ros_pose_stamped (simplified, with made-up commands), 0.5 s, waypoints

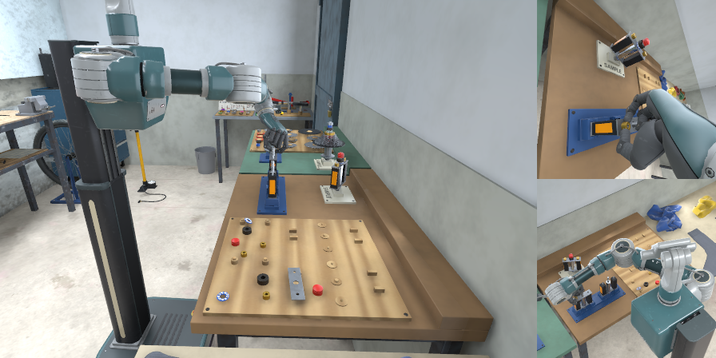R 444 179 107, -20 -28 -94, 81 -59 0, 2, tips 18 34 106, 21 59 109, 7 43 66, -9 40 58, -21 40 53. Base. Camera 498 -869 440, -6 92 -38, 100 7 1
pose: {position: {x: 0.4436, y: 0.1787, z: 0.1068}, orientation: {x: 0.878, y: 0.445, z: -0.157, w: 0.081}}
gripper: {position: 0.0022}
thumb: {thumb_x: 0.0179, thumb_y: 0.0341, thumb_z: 0.1061}
index: {index_x: 0.0209, index_y: 0.0594, index_z: 0.1086}
middle: {middle_x: 0.0067, middle_y: 0.0432, middle_z: 0.0659}
ring: {ring_x: -0.0093, ring_y: 0.0401, ring_z: 0.0580}
little: {little_x: -0.0215, little_y: 0.0402, little_z: 0.0527}
base: {forward: 0.0000, left: 0.0000, turn_left: 0.000}

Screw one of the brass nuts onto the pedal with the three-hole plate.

pose: {position: {x: 0.4511, y: 0.1784, z: 0.1062}, orientation: {x: 0.524, y: 0.834, z: -0.094, w: 0.146}}
gripper: {position: 0.0072}
thumb: {thumb_x: 0.0177, thumb_y: 0.0307, thumb_z: 0.1072}
index: {index_x: 0.0209, index_y: 0.0621, index_z: 0.1083}
middle: {middle_x: 0.0067, middle_y: 0.0432, middle_z: 0.0656}
ring: {ring_x: -0.0095, ring_y: 0.0405, ring_z: 0.0575}
little: {little_x: -0.0209, little_y: 0.0405, little_z: 0.0527}
base: {forward: -0.0005, left: -0.0008, turn_left: 0.000}
